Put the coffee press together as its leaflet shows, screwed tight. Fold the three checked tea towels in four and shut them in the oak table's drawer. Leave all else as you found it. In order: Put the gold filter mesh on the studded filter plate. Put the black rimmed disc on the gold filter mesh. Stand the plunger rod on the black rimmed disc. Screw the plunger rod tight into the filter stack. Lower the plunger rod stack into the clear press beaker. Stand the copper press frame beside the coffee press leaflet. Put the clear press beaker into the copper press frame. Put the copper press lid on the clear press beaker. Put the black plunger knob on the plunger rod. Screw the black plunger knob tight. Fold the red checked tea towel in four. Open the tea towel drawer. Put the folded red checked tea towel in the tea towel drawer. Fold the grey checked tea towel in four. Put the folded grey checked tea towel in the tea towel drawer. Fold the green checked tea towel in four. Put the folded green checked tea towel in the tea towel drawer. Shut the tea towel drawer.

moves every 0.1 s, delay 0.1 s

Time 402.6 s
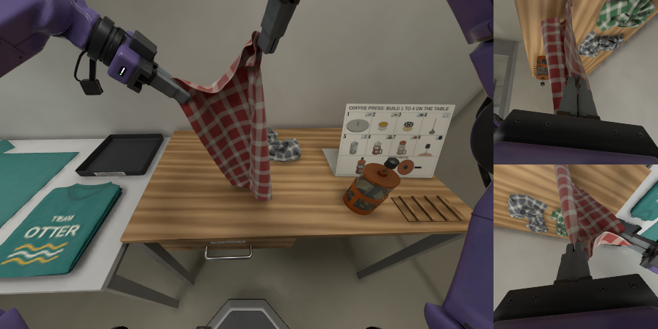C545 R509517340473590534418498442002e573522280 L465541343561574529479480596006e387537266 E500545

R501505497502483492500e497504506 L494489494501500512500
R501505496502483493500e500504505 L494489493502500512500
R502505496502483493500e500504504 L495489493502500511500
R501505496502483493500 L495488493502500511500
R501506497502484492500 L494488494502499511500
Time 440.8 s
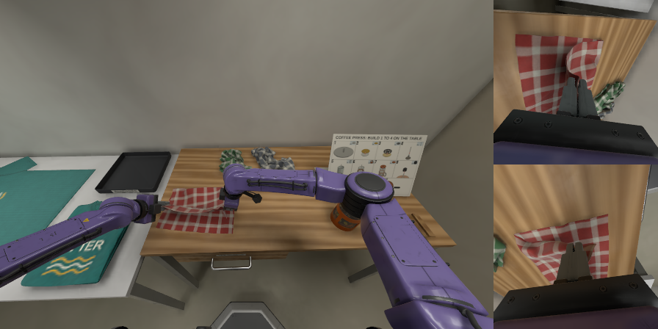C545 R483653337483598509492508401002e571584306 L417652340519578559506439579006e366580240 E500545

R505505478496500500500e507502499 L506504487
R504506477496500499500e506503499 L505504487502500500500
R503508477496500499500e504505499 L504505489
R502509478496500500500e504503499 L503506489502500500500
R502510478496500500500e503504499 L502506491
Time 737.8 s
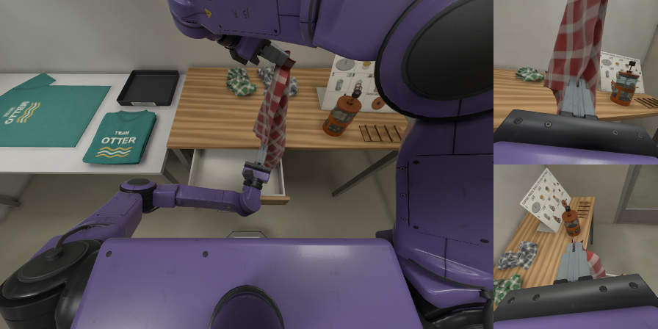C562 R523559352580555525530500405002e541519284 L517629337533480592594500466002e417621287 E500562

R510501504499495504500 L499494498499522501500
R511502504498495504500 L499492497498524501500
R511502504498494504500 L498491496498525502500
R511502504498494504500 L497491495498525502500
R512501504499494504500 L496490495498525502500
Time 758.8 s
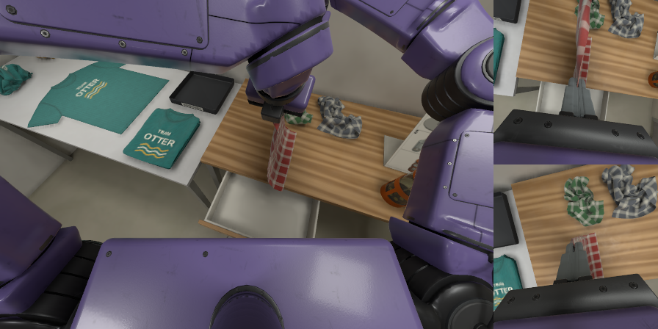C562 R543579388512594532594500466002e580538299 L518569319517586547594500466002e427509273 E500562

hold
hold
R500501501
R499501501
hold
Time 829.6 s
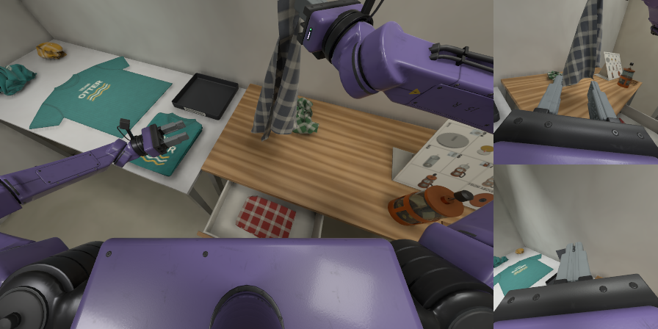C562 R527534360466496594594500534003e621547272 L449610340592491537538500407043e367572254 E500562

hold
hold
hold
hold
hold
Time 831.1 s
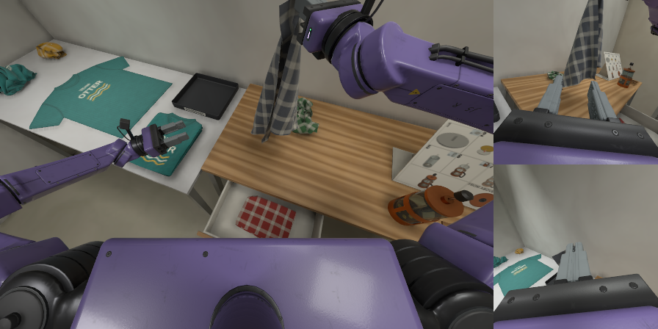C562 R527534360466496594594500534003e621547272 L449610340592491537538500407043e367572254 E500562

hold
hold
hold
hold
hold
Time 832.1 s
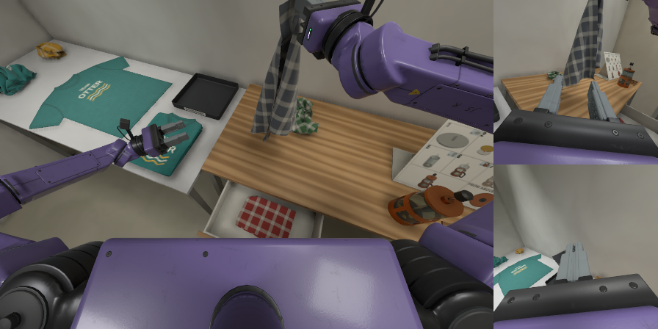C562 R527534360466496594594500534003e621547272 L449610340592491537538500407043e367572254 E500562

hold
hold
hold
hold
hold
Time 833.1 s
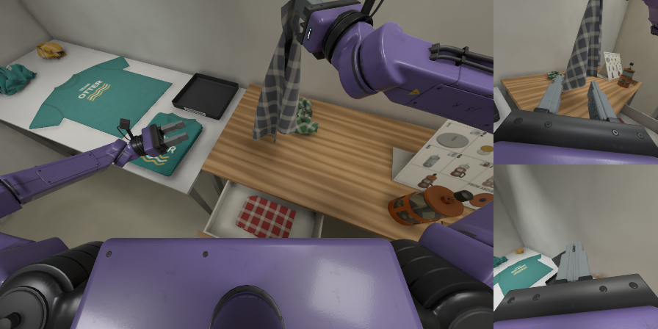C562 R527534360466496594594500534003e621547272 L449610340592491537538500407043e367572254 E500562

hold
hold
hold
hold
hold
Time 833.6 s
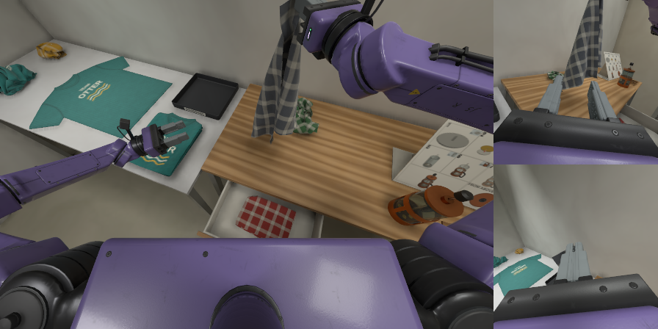C562 R527534360466496594594500534003e621547272 L449610340592491537538500407043e367572254 E500562

hold
hold
hold
hold
hold
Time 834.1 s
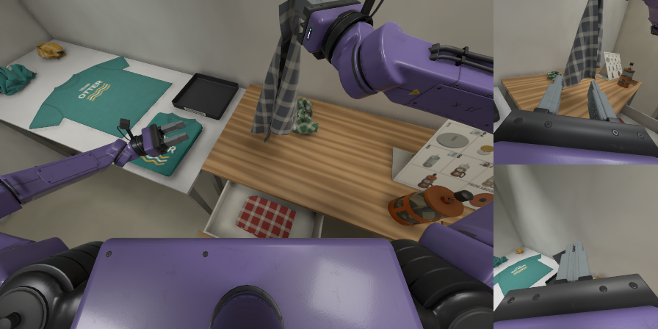C562 R527534360466496594594500534003e621547272 L449610340592491537538500407043e367572254 E500562

hold
hold
hold
hold
hold
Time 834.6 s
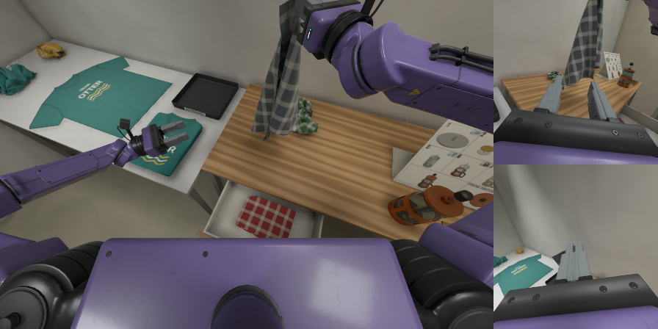C562 R527534360466496594594500534003e621547272 L449610340592491537538500407043e367572254 E500562

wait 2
R500500501502500501500
R499499502504500502500
R499498504507500503500
R498497505511500504500
R499496508514500505500
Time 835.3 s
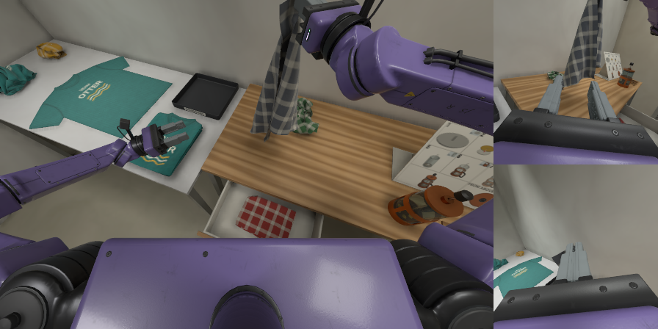C562 R527534360466492594594500534003e620548273 L449610340592491537538500407043e367572254 E500562

R498495509517500506500
R498495509519500507500
R498495509520500507500
R498495508521500508500
R498494508521500507500
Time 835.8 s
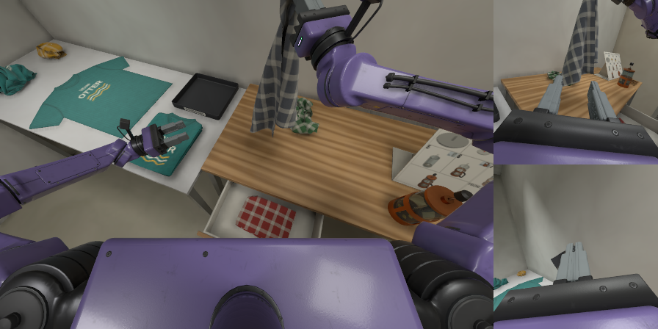C562 R526531364468467589594500534003e619553278 L449610340592492538538500407043e367572254 E500562

R498494507520500508500
R499495507519500507500
R499496506518500507500
R499497505516500505500
R499498503512500504500
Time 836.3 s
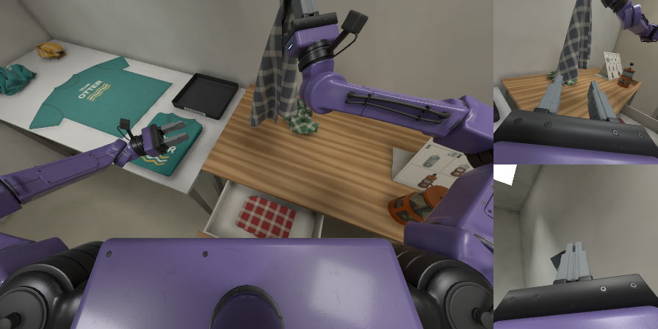C562 R525529367473440575594501534003e614559286 L449610340592492538538500407043e367572254 E500562

R499499502508500503500
hold
R500500500
hold
hold
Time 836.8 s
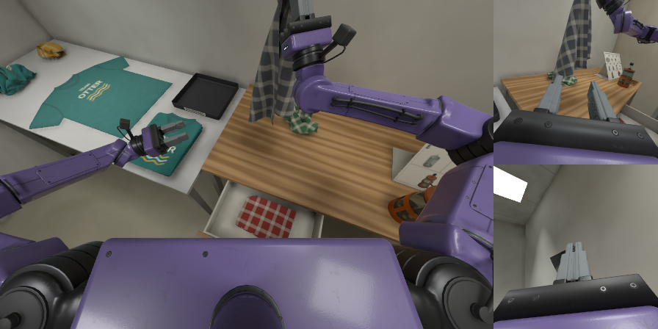C562 R525528369475430568594501535003e611562290 L449610340592491538538500407043e367572254 E500562

hold
hold
hold
hold
hold
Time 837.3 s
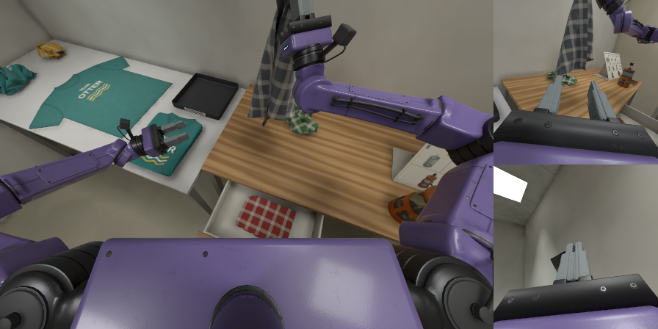C562 R525528369475431568594500535003e611562290 L449610340592491537538500407043e367572254 E500562

hold
hold
hold
hold
hold
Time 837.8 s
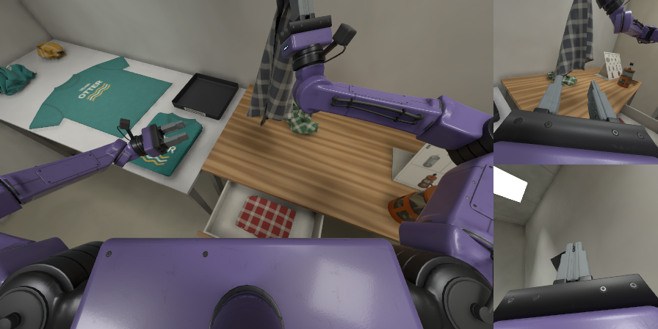C562 R525528368475431568594500535003e611562290 L449610340592491537538500407043e367572254 E500562

hold
hold
hold
hold
hold
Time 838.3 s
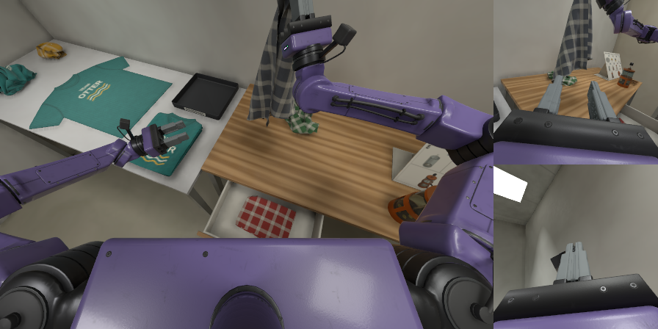C562 R525528369475431568594500535003e611562290 L449610340592491537538500407043e367572254 E500562

hold
hold
hold
hold
hold
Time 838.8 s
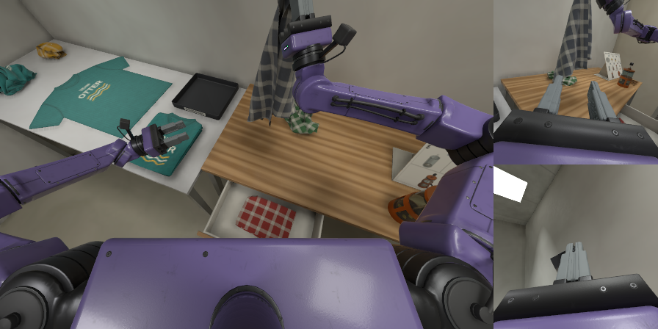C562 R525528369475431568594500535003e611562290 L449610340592491537538500407043e367572254 E500562

hold
hold
hold
R500501500499500499500 L501501500
R501501500498500499500 L503502500
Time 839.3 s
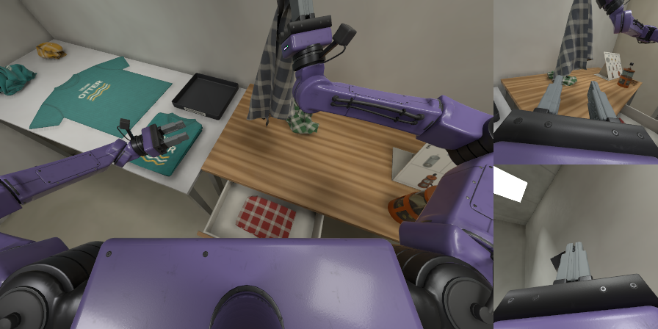C562 R525528369475431568594500535003e611562290 L449610340592491537538500407043e367572254 E500562

R501501499495500498500 L506503500
R501502499493500498500 L508504500
R501503499490500496500 L511506501500501499500
R501503499488500495500 L514508501
R500503498485500494500 L517509501500501499500
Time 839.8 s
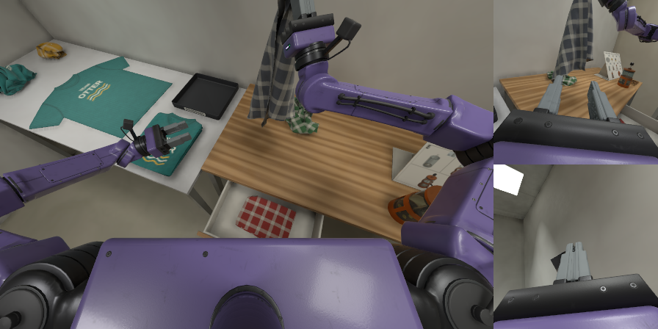C562 R525529368474437573594500535003e613560288 L451611341592491537537500407043e368571257 E500562

R501504497483500494500 L519509502501501499500
R501505496481500493500e509488485 L521510501501502499500
R501505496480500493500 L522512501501502499500
R501506496479500492500 L524512501500502498500
R501506496479500492500 L524512502
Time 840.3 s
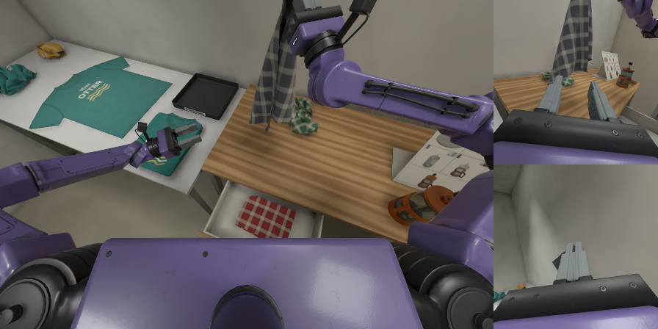C562 R525530368469456585594500534003e617555282 L459614341593489535535500406043e371571266 E500562

R501507496478500492500 L524512502500501499500
R502506495478500492500 L524512502501501499500
R502506494478500492500 L524513501501502499500
R502507494478500492500 L525513501
R502507494478501492500 L524513502500502499500
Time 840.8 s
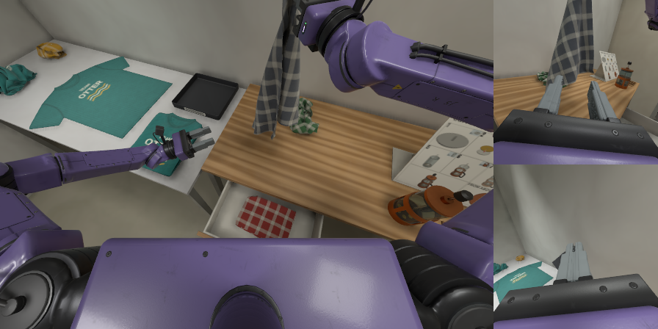C562 R526532365466492594594500535003e619546275 L470619342594487532533500405043e376573276 E500562

R501507494477501492500 L524512502500501498500
R502506493478500492500 L523512502500502498500
R501506492478500492500 L523512501
R502506492480500493500 L522511501501501499500
R502506493481500493500 L521511501501501499500
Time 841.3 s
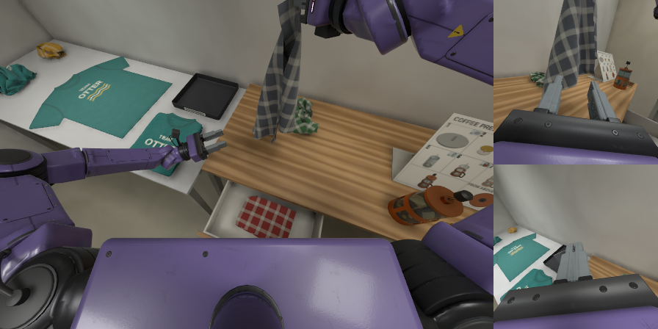C562 R527535363467526591594500534003e616537271 L481624343594484529530500405043e382578284 E500562

R502505493483500494500 L519509501
R501504494484500494500 L517509501500501499500
R501503495487500495500 L514507501
R501503496490500496500 L512506501500501500500
R501502497493500498500 L508505501500501500500
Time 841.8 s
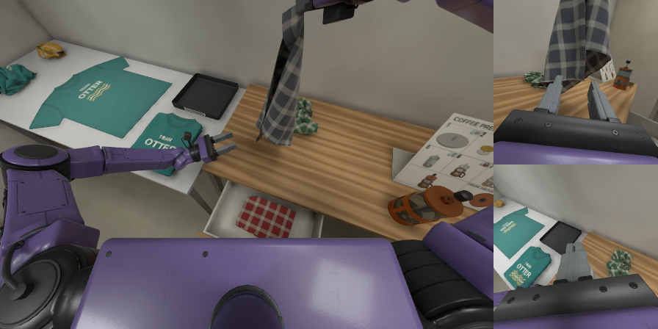C562 R527537360471551581594500534003e612532272 L489628343594483528528500404043e388582289 E500562

R501502497495500499500 L505504500
R501501498497500499500
L501501500
hold
hold
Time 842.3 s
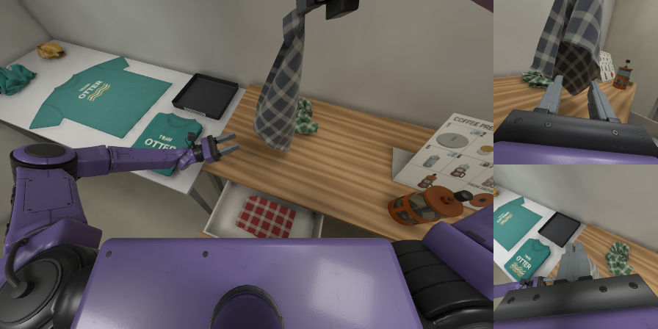C562 R528537359472557577594500535003e610530272 L491629343595483527528500404043e389583291 E500562

hold
hold
hold
R500501500
hold
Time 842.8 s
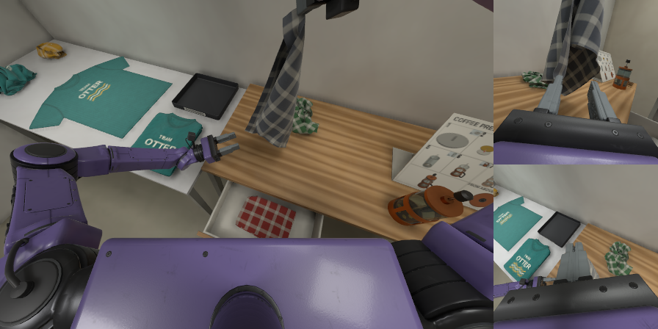C562 R528537359472557577594500535003e610530272 L491629344595483527528500404043e389583291 E500562

hold
hold
hold
hold
hold
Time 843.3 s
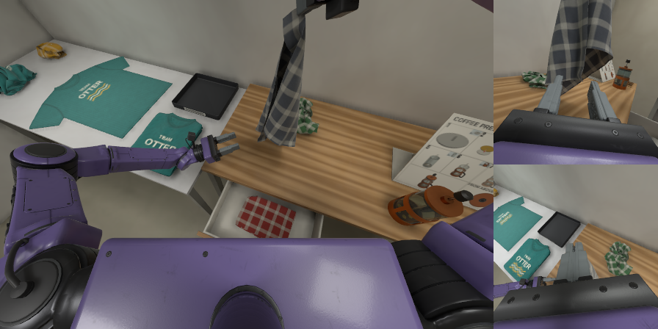C562 R528537359472557577594500535003e610530272 L491629344595483527528500404043e389583291 E500562

hold
hold
hold
hold
hold
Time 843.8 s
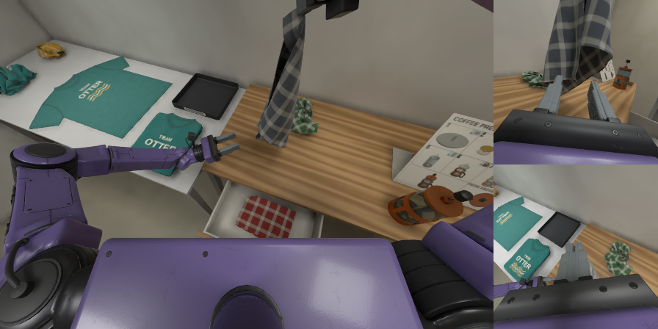C562 R528537359472557577594500535003e610530272 L491629344595483527528500404043e389583291 E500562

hold
hold
hold
hold
hold
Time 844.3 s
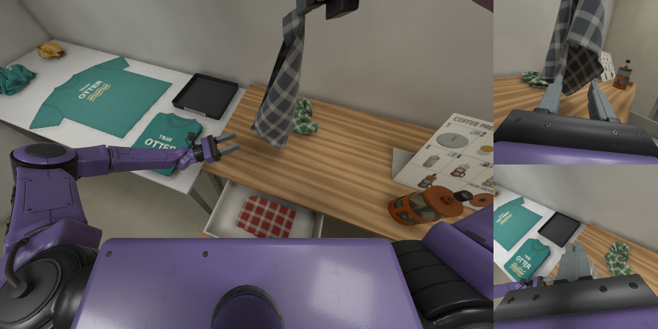C562 R528537359472557577594500535003e610530272 L491629344595483527528500404043e389583291 E500562

hold
hold
hold
hold
hold
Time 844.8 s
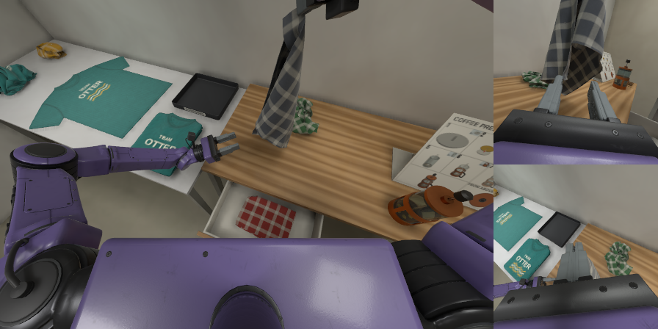C562 R528537359472557577594500535003e610530272 L491629344595483527528500404043e389583291 E500562

hold
hold
hold
hold
hold
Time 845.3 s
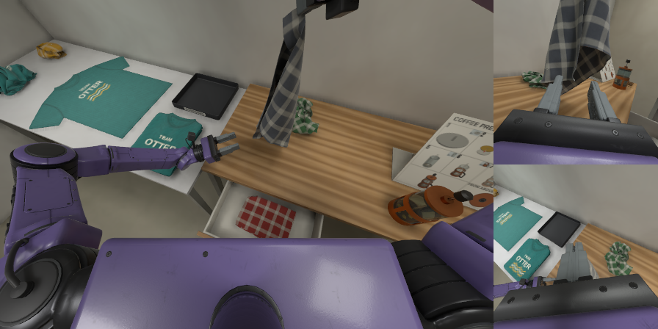C562 R528537359472557577594500535003e610530272 L491629344595483527528500404043e389583291 E500562

hold
hold
hold
hold
hold
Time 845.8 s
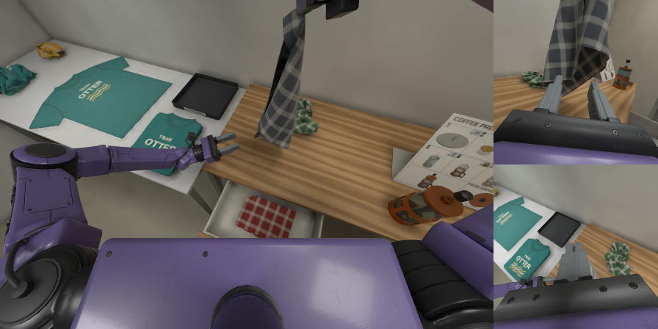C562 R528537359472557577594500535003e610530272 L491629344595483527528500404043e389583291 E500562

hold
hold
hold
hold
hold
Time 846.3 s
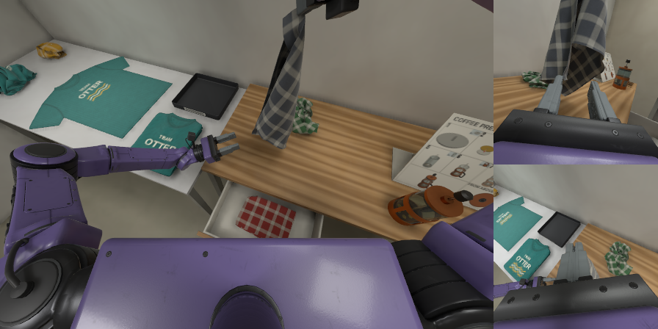C562 R528537359472557577594500535003e610530272 L491629344595483527528500404043e389583291 E500562

hold
hold
hold
hold
hold
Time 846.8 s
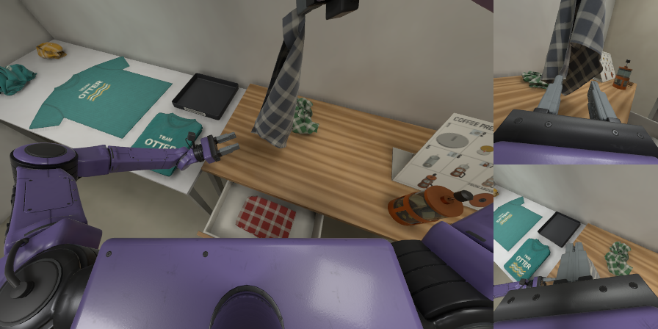C562 R528537359472557577594500535003e610530272 L491629344595483527528500404043e389583291 E500562

hold
hold
hold
hold
hold
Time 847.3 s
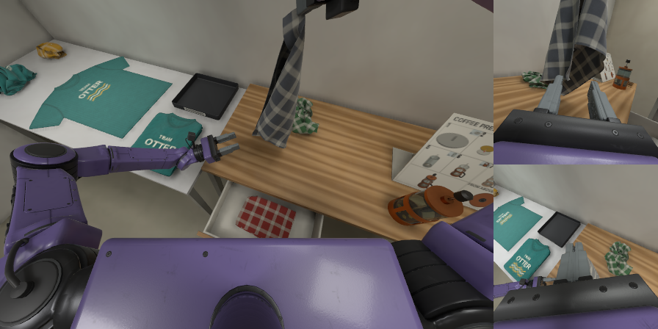C562 R528537359472557577594500535003e610530272 L491629344595483527528500404043e389583291 E500562

hold
hold
hold
hold
hold
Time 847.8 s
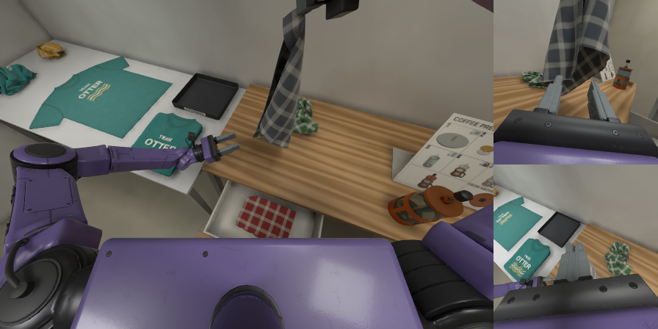C562 R528537359472557577594500535003e610530272 L491629344595483527528500404043e389583291 E500562

hold
hold
hold
hold
hold
hold
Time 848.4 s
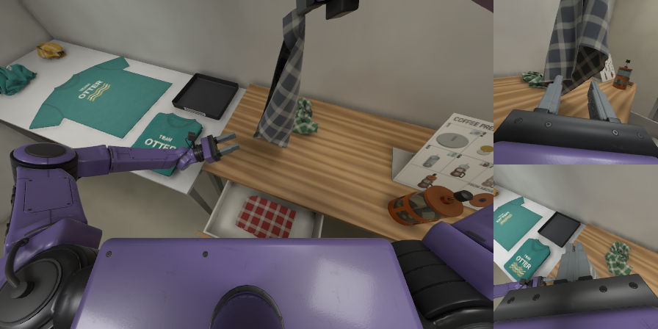C562 R528537359472557577594500535003e610530272 L491629344595483527528500404043e389583291 E500562

hold
hold
hold
hold
hold
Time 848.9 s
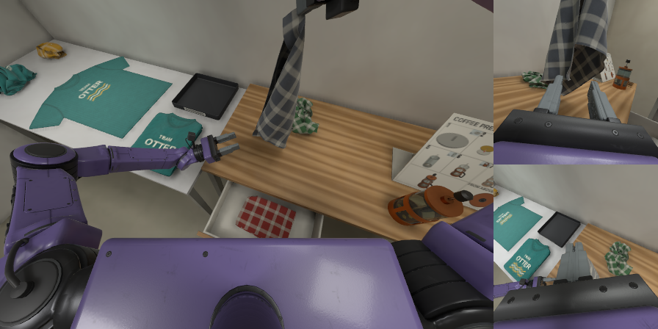C562 R528537359472557577594500535003e610530272 L491629344595483527528500404043e389583291 E500562

hold
hold
hold
hold
hold
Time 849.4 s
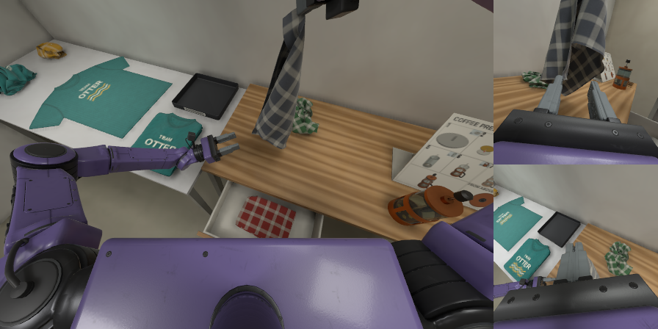C562 R528537359472557577594500535003e610530272 L491629344595483527528500404043e389583291 E500562

hold
L500501500500500500497
L502502502
L504504504
L509505509500501499500
L512507513500502499500
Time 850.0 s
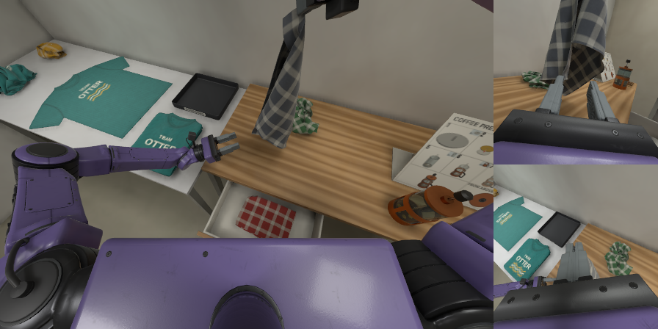C562 R528537359472557577594500535003e610530272 L492630344595483527527500404040e390583291 E500562

L516507517501503498500
L518507519500503498500
L519505520501503498500
L519503519500502499500
L520500515
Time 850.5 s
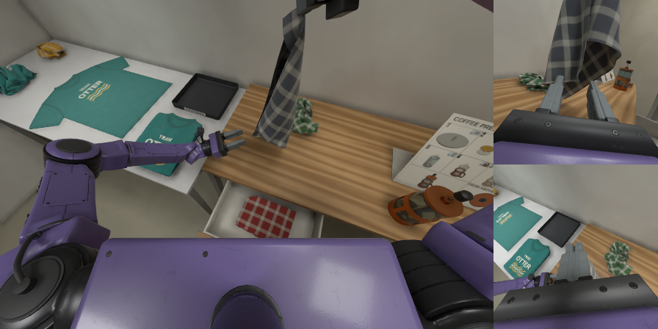C562 R528537359472557577594500534003e610530272 L498632351595480523523500403040e399587297 E500562

L522498512
L524496507
L523496504
L519496501500500500500
L513497501
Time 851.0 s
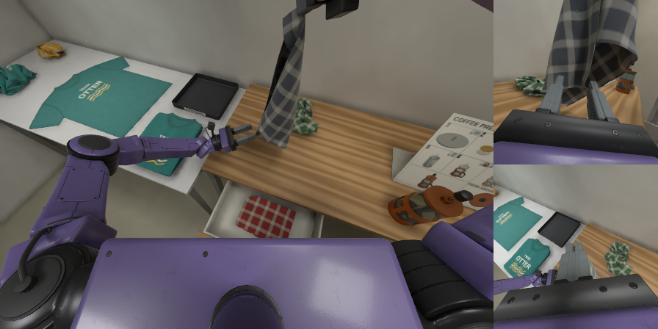C562 R528537359472557577594500535003e610530272 L508631356595479522522500403040e407589301 E500562

L507498500
hold
hold
L500501500500500500478
hold
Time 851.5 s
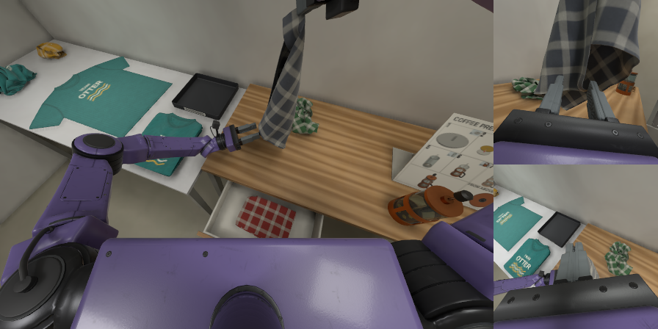C562 R528537359472557577594500535003e610530272 L511630356595479522522500403040e408589302 E500562

hold
hold
L500501500500500500481
hold
hold
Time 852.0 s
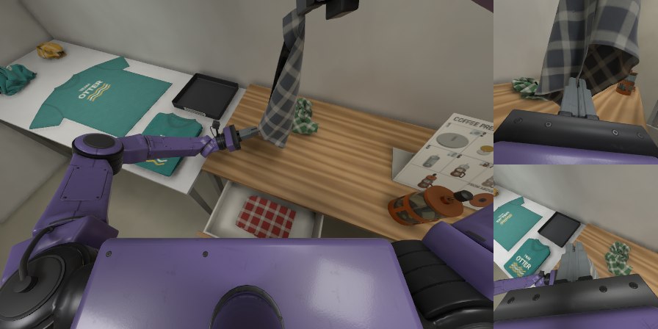C562 R528537359472557577594500535003e610530272 L511630356595479522522500403000e408589302 E500562

hold
hold
hold
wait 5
L497501499500500500540
L494502498500500500540
